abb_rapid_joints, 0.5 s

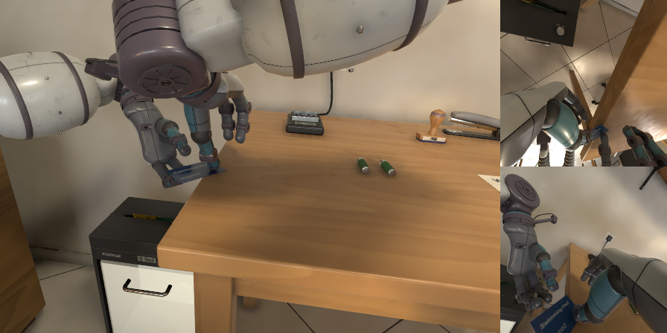R joints -51 145 65 129 23 -95 117, 689 -70 775, 35 -8 -93, 91 -23 36, 56, tips 21 20 153, 30 96 155, 6 96 154. L joints 86 26 -50 74 104 -103 88, 697 4 736, -71 -71 0, 0 0 100, 21, tips 22 -37 153, 30 -78 154, 6 -79 154. Torso joints 284. Camera 199 -176 953, 91 10 -40, 14 -99 5
T_ROB_R: MoveAbsJ [-51.4,144.6,65.1,129.0,23.2,-94.9,117.2], vmax, fine, tool0;
T_ROB_R: g_MoveTo 55.8;
T_ROB_R: Set_thumb [21.3,19.8,153.5];
T_ROB_R: Set_index [29.7,96.2,154.8];
T_ROB_R: Set_middle [5.9,95.8,154.3];
T_ROB_L: MoveAbsJ [86.3,25.6,-50.1,73.8,103.9,-103.4,87.9], vmax, fine, tool0;
T_ROB_L: g_MoveTo 21.0;
T_ROB_L: Set_thumb [21.9,-37.3,153.1];
T_ROB_L: Set_index [30.2,-78.4,154.2];
T_ROB_L: Set_middle [6.2,-79.0,154.3];
Set_torso [284.4];

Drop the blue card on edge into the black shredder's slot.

T_ROB_R: MoveAbsJ [-51.6,144.2,64.3,129.0,22.2,-94.7,117.2], vmax, fine, tool0;
T_ROB_R: g_MoveTo 64.8;
T_ROB_R: Set_thumb [20.4,10.8,152.6];
T_ROB_R: Set_middle [5.9,96.1,154.6];
T_ROB_L: MoveAbsJ [84.5,25.9,-51.0,79.5,104.1,-100.5,91.9], vmax, fine, tool0;
T_ROB_L: g_MoveTo 17.2;
T_ROB_L: Set_thumb [20.9,-40.8,153.1];
T_ROB_L: Set_index [30.2,-76.4,154.2];
T_ROB_L: Set_middle [6.2,-76.0,154.3];
